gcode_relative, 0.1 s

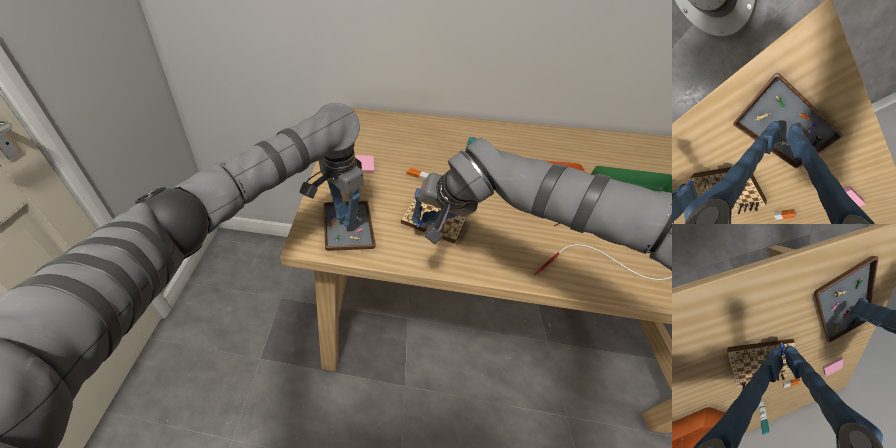R 682 -52 87, 44 22 -87, 2 97 25, 4. L 685 121 49, 8 -9 -99, 66 75 -1, 12. Camera 99 18 629, 68 15 -71, 21 -98 0

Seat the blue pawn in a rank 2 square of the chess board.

T1 G91 G1 X12.0 Y-18.7 Z-2.4 A-1.8 B-1.0 C1.9 S4.4
T2 G91 G1 X3.2 Y1.4 Z-1.6 A0.7 B0.5 C0.2 S12.4
